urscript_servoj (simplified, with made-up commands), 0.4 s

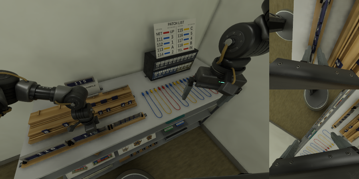R joints 142 43 -112 141 -70 35 -155, 350 -263 405, 0 0 -100, 30 95 0, 110. L joints 85 31 -116 118 -67 -17 104, 405 220 75, 0 0 -100, 94 34 0, 22. Torso joints 893. Camera 130 -5 709, 68 -4 -73, -6 -100 0
right: servoj([2.4770, 0.7439, -1.9516, 2.4627, -1.2141, 0.6054, -2.7082])
right: rq_move(0)
left: servoj([1.4791, 0.5489, -2.0160, 2.0665, -1.1642, -0.2952, 1.8172])
left: rq_move(204)
set_torso([0.893])

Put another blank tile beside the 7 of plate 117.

left: servoj([1.4943, 0.5511, -2.0101, 2.0821, -1.1752, -0.2837, 1.8317])
